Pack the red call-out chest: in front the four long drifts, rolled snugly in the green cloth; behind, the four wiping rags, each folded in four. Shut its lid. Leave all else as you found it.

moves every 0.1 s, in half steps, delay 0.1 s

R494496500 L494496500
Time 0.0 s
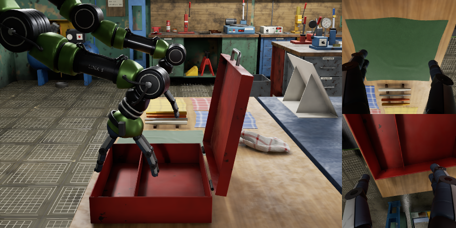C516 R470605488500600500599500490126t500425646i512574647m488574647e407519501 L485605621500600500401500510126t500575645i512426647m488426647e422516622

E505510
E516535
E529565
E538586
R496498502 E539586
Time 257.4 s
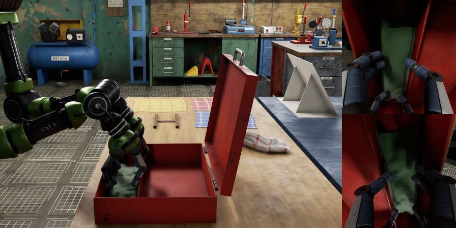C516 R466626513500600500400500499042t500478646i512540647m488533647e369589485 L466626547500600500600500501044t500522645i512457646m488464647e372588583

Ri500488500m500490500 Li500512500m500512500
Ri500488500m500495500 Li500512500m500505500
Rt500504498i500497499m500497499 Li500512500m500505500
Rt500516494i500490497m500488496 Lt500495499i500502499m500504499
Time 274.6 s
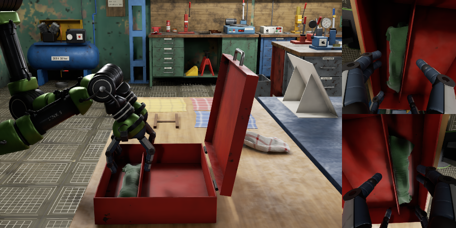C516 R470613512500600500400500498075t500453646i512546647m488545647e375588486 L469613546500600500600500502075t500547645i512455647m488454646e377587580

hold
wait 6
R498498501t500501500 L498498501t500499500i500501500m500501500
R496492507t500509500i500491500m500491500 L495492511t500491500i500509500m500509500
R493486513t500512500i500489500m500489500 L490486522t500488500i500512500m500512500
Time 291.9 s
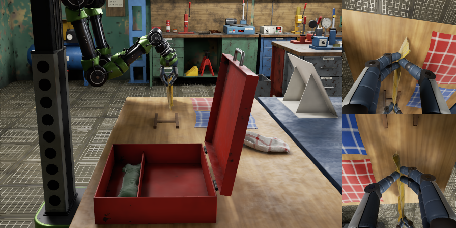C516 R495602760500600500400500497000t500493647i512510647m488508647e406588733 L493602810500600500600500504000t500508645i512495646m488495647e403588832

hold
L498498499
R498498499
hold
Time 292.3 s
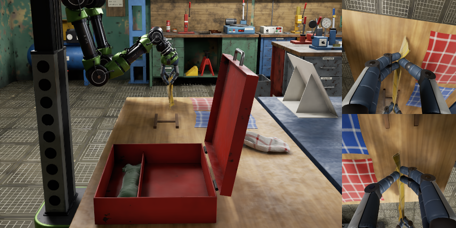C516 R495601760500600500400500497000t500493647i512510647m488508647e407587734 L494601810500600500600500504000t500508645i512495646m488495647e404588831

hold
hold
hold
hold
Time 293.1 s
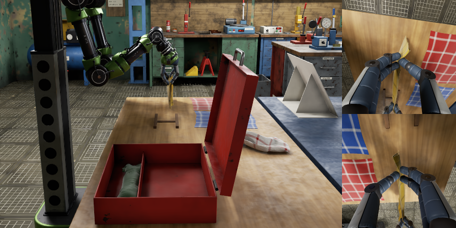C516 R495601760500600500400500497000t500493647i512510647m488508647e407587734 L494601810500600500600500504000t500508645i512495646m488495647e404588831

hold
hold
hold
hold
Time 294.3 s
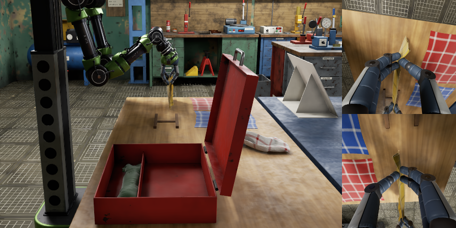C516 R495601760500600500400500497000t500493647i512510647m488508647e407587734 L494601810500600500600500504000t500508645i512495646m488495647e404588831

R492504500501500498500 L492504500501500498500
R485510500 L485510500501500496500
R475520499500500494500 L475520499502500494500
R469526500501500490500 L467526499500500492500
R463532498501500488500 L465530499499500487500
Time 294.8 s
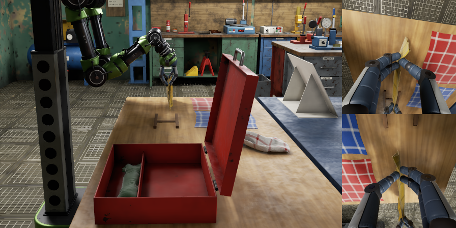C516 R493603760502600500400502497000t500493647i512510647m488508647e404588733 L492603810502600500600498504000t500508645i512495646m488495647e402588832

R463534498502500486500 L463534500500500485500
R463534498500500485500 L463534498500500485500
R463536498500500485500 L463536498502500486500
R463536500500500485500 L463536498502500486500
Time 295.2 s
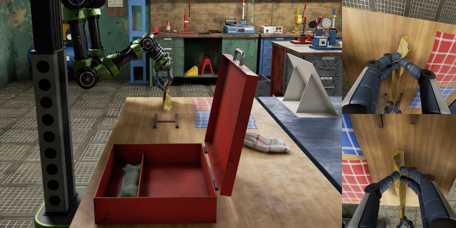C516 R488608760510600501401510497000t500493647i512510647m488508647e394590729 L486608810509600500599491504000t500508645i512495646m488495647e391590835

R463536498500500485500 L463536498500500485500
R463534500502500486500 L461534499500500485500
R461534498502500486500 L461534499500500485500
R461532499500500484500 L461534499500500484500
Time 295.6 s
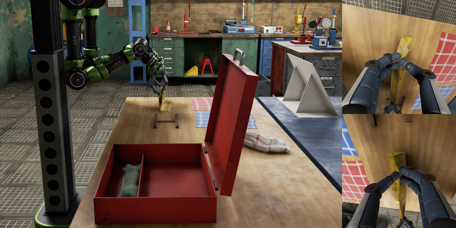C516 R482614760517598501402517497000t500493647i512510647m488508647e382590724 L481614809517599501598483504000t500508645i512495646m488495647e380590840

R461534499500500484500 L461534499500500484500
R461534499500500484500 L461534499500500484500
R459534499500500484500 L459534499501502482500
R459532497501500482500 L459532497501502482500
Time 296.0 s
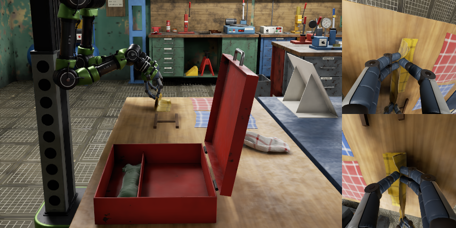C516 R477620759526597501404526497000t500493647i512510647m488508647e372588719 L475620809526597501596474504000t500508645i512495646m488495647e369588845

R459532499501500482500 L459532499501500482500
R459530499501500482500 L459530499501500482500
R457530498501500482500 L457530498500500484500
R457528498501498482500 L457528498500500484500
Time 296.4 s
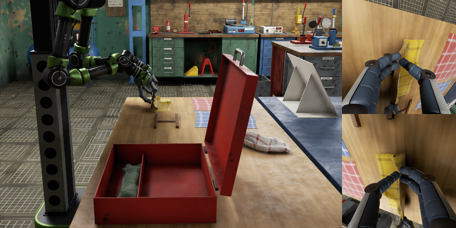C516 R470625759536593501407536497000t500493647i512510647m488508647e363586711 L469625809536593502593464503000t500508645i512495646m488495647e360585853

R455526498500498484500 L455526498500500484500
R455524498500500484500 L455524498500500484500
R455522498500500484500 L455522498500500484500
R459520499502500486500 L461518498500500485500
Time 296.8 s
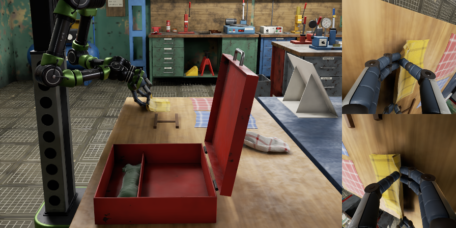C516 R463629759544590502410544497000t500493647i512510647m488508647e358582703 L462629809544590502590456503000t500508645i512495646m488495647e356581861

R469514500501500488500 L469514500499500487500
R480508499 L479508500
R490504499
hold
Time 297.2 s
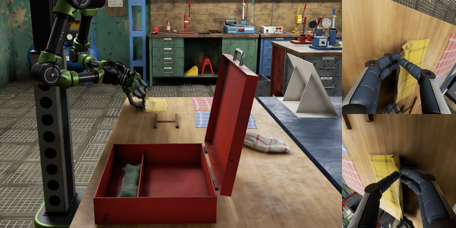C516 R459631759550587502413550497000t500493647i512510647m488508647e357580695 L457631809550587502587450503000t500508645i512495646m488495647e356579869

hold
L500500500
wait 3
L502500501
hold
hold
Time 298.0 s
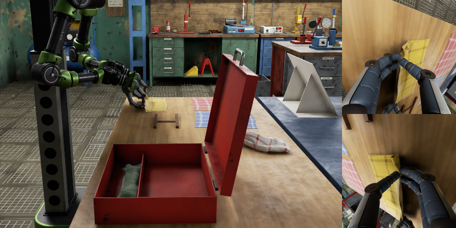C516 R458631759550586502414550497000t500493647i512510647m488508647e357579695 L457631809550587502587450503000t500508645i512495646m488495647e356579869

L500500500
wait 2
Rt500518491i500487494m500488494 Lt500487493i500510495m500511495
R500498500t500506495i500496497m500496497 Lt500496497i500501498m500501498
Rt500493498i500505499m500506499 Lt500507500i500490500m500491500
Rt500488499i500508499m500509499 Lt500511501i500487501m500487500
Rt500486500i500509500m500511500 Lt500512502i500487501m500487501
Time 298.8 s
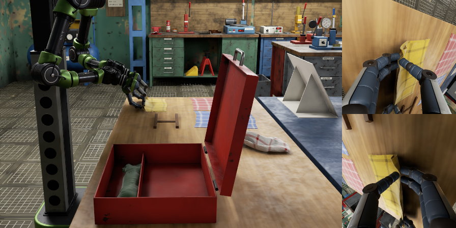C516 R459631759550586502414550497003t500491645i512511646m488510646e357579695 L457631809550587502587450503002t500510644i512491646m488492646e356579869

Rt500492501i500506501m500506501 Lt500507501i500493501m500492501
Lm500497500
hold
Rt500501500
Ri500499500
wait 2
R498498499 L498498499
R496498499 L494498500
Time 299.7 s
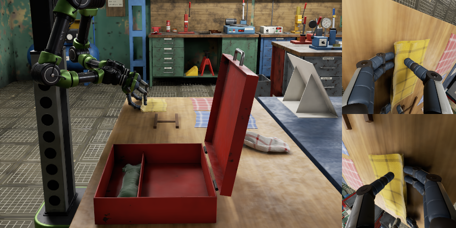C516 R459631759550586502414550497020t500481646i512518647m488518647e357579695 L457631809550587502587450503021t500520646i512482647m488482647e356579869

R490498499 L490498499
R482498499 L482498499
R473498499 L475496499
R469496500499500502500 L469496500499500502500
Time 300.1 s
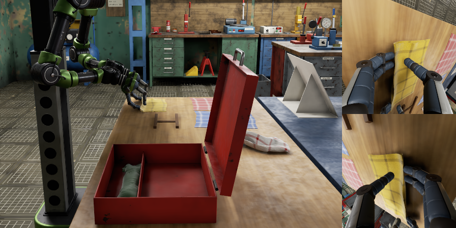C516 R457631759550586502414550497020t500481646i512518647m488518647e358579693 L456631809550587502587450503021t500520646i512482647m488482647e356578871

R468492497500500506500 L469492500500500506500
R471484498499500512500 L471484498501500513500
R478474498499500520500 L478474498501500519500
R485466500499500527500 L484466500499500527500
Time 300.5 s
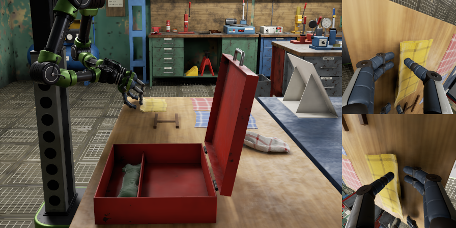C516 R452630758548588502412548497020t500481646i512518647m488518647e358577689 L451630809548588502588452503021t500520646i512482647m488482647e357577875

R492466500499500527500 L492466500499500527500
R496476501 L496476499
hold
hold
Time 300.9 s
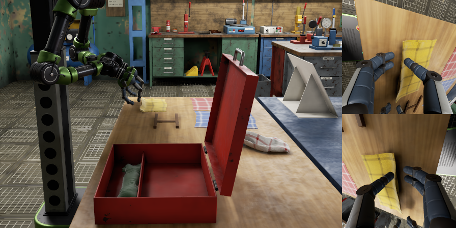C516 R450625758536593501407536497020t500481646i512518647m488518647e357578692 L449625809536593502593464503021t500520646i512482647m488482647e355578872

R500498500 L500498500
hold
hold
R503500505500500506500 L503500497500500506500
R508500508501500513500 L508500492499500512500
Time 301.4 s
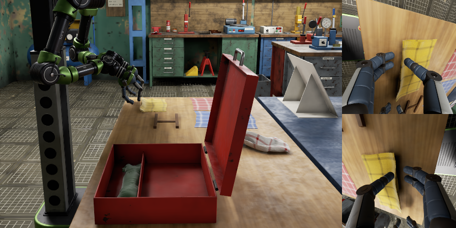C516 R450625758535594501406535497020t500481646i512518647m488518647e357579693 L449625808535594502594465503021t500520646i512482647m488482647e355578871

R517500515500500523500 L516500486498500522500
R521500520498500531500 L522500481498500531500
R523500523499500535500 L525500478499500535500
R521500522498500537500 L522500479498500537500
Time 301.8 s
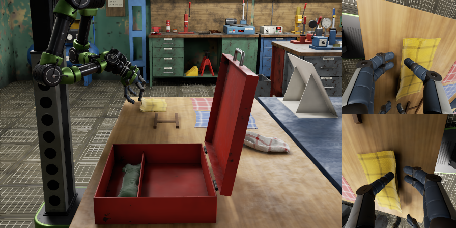C516 R452625760525597501403525497020t500481646i512518647m488518647e359582700 L450625807525597501597475504021t500520646i512482647m488482647e357581864

R519500522499498535500 L520500479499502535500
R515502521499498533500 L516502480499502533500
R511510522500500531500 L514510481500500531500
R509518521500500529500 L512518480498500529500
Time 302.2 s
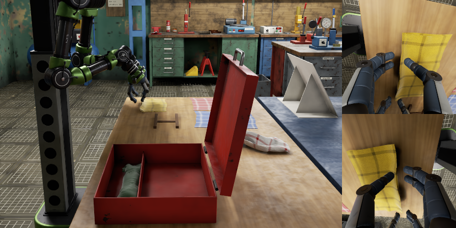C516 R455625764506600500400506496020t500481646i512518647m488518647e367587711 L453625803506600500600494503021t500520646i512482647m488482647e365586853

R508526517499500527500 L509526484499500527500
R505528512499500525500 L506528487499500525500
R500528506499500518500 L500530494499500518500
R495528503500500515500 L497528497498500514500
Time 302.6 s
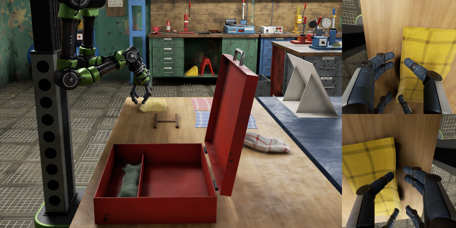C516 R456629767490599500401490496020t500481646i512518647m488518647e375589718 L455629801490599500599510503021t500520646i512482647m488482647e372588846

R492524500500500508500 L492524500500500508500
R492518500 L492518500
R494510500499500502500
L496506501499500502500
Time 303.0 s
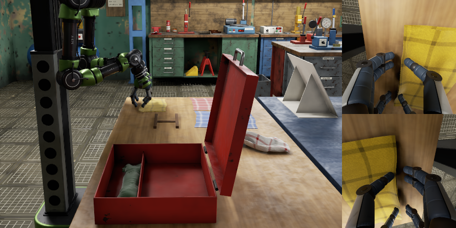C516 R455633767483599500401483496020t500481646i512518647m488518647e376589719 L454633800483599500599517503021t500520646i512482647m488482647e374589845

hold
hold
Rt500499500 Lt500499500
hold
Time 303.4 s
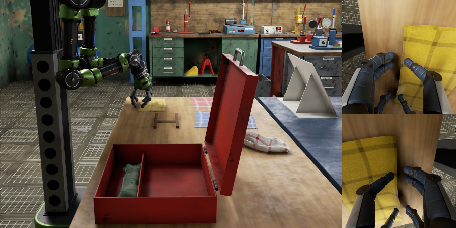C516 R455634767483599500402483496019t500481645i512518647m488518647e376589719 L454634800483598499598517503020t500519645i512482647m488482647e374589844

hold
R499480498501500498500t500490500i500508500m500508500 L498480501501500498500t500510500i500492500m500492500
R501460496502500494500t500488500i500509500 L499460504502500494500t500512500
R507436496501500490500t500491500 L507436506501500490500
R520424495499500487500t500498500 L520422512501500488500t500503500
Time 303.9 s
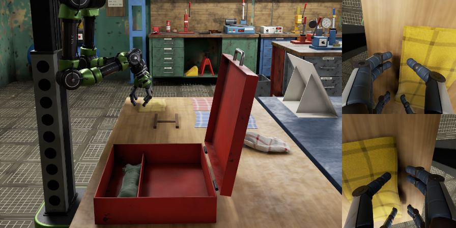C516 R455630767485599500401485496035t500472645i512524647m488524647e376589719 L454630801484599500599516503035t500527645i512476647m488476647e374589845

R545420496499500487500 L543418518499500487500t500499500
R570422495499500487500 L568422525499500487500
R595430493501500488500 L593432532499500487500
R612438492501500488500 L613438534502500486500
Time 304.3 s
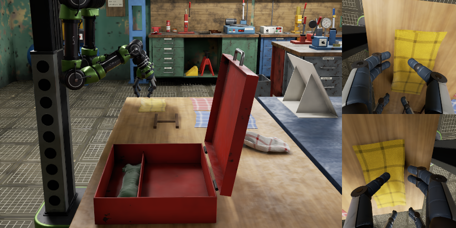C516 R463618766492600500400492496037t500472645i512527647m488526647e380590722 L462618803491600499600509503037t500528645i512474647m488474647e376589842

R622448493499500487500 L621448534502500486500
R622456493499500487500 L622456532501500488500
R618464493 L617464528501500490500
R611470496500502492500 L611470525
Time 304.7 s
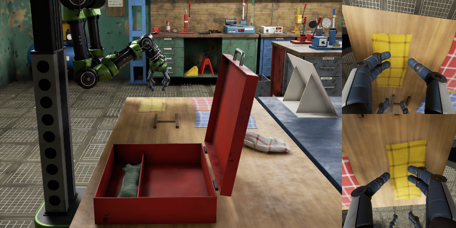C516 R483610765498600500400498496037t500472645i512527647m488526647e393590730 L481610809498600500600502503037t500528645i512474647m488474647e389590836

R609474497 L608474522
R608476499 L609478520
R610478499 L611478518
R610480501 L611480518501502498500
